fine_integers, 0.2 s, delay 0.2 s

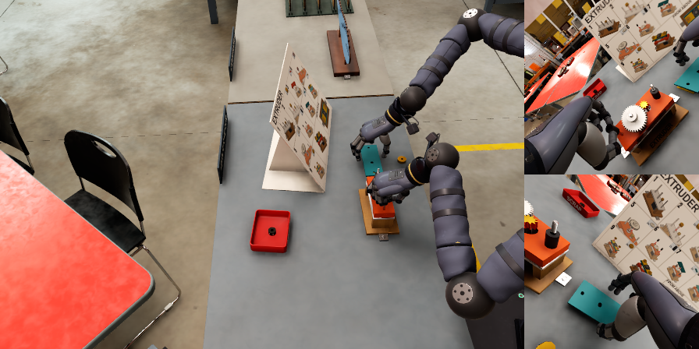R 518 -188 879, 0 0 -100, 97 26 0, 63, tips 15 8 125, 23 86 126, 6 85 125, -10 40 66, -22 39 59. L 464 65 947, 4 0 -100, -100 1 -4, 3, tips 18 -33 106, 19 -59 108, 7 -45 63, -10 -43 56, -22 -42 51. Base. Camera 488 973 1923, 23 -68 -70, -96 -25 -7
51818,-18809,87912,19149,24870,-37,6282,1499,772,12469,2335,8567,12552,591,8541,12513,-998,3993,6561,-2161,3934,5912,46372,6515,94717,-21936,22151,-464,343,1825,-3336,10612,1865,-5873,10841,661,-4486,6293,-1009,-4254,5581,-2207,-4160,5073,0,0,0

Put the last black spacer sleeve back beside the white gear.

51836,-18835,87236,19148,24866,-31,6334,1517,725,12465,2330,8561,12554,587,8552,12511,-1000,3998,6577,-2142,3934,5914,46384,6496,93649,-21923,22155,-489,0,1839,-3975,10257,2013,-4977,10344,661,-4488,6284,-1057,-4204,5637,-2174,-4159,5062,-7,1,-1
